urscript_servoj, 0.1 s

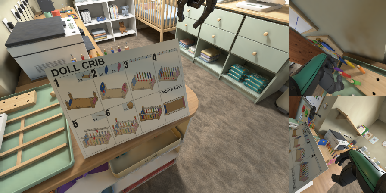R joints 111 23 -78 51 125 -69 -46, 656 -24 321, 8 29 -95, 26 92 30, 34, tips 15 22 124, 24 71 125, 6 71 125, -10 40 66, -21 39 60. L joints 6 113 -30 67 87 -57 81, 350 802 129, 1 1 -100, 11 -99 -1, 16, tips 17 -25 106, 17 -69 107, 7 -43 74, -10 -40 66, -21 -39 60. Torso joints 190. Base. Head 11 34. Camera 170 18 457, 69 16 -71, 19 -98 -4
servoj([1.9352, 0.3951, -1.3570, 0.8949, 2.1870, -1.2007, -0.8025]) # right
rq_move(166) # right
set_thumb([0.015, 0.022, 0.124]) # right
set_index([0.024, 0.071, 0.125]) # right
set_middle([0.006, 0.071, 0.125]) # right
set_ring([-0.010, 0.040, 0.066]) # right
set_little([-0.021, 0.039, 0.060]) # right
servoj([0.1027, 1.9718, -0.5217, 1.1769, 1.5220, -0.9874, 1.4077]) # left
rq_move(212) # left
set_thumb([0.017, -0.025, 0.106]) # left
set_index([0.017, -0.069, 0.107]) # left
set_middle([0.007, -0.043, 0.074]) # left
set_ring([-0.010, -0.040, 0.066]) # left
set_little([-0.021, -0.039, 0.060]) # left
set_torso([0.190])
set_base([0.000, 0.000, 0.0000])
set_head([0.1992, 0.5994])

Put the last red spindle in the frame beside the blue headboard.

servoj([1.9395, 0.3889, -1.3555, 0.8858, 2.1860, -1.2047, -0.8016]) # right
servoj([0.0976, 1.9682, -0.5172, 1.1756, 1.5177, -0.9863, 1.4114]) # left
set_base([0.000, 0.000, -0.0001])
